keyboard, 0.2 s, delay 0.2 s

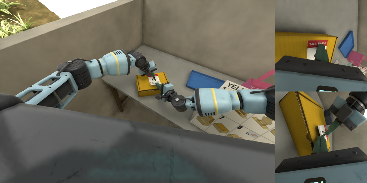R 136 493 391, -38 34 86, -4 -94 35, 0. L 116 492 482, 55 81 22, 82 -57 2, 0. Base. Camera 588, 0 83 56, 100 0 0

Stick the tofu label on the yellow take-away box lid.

R> z9
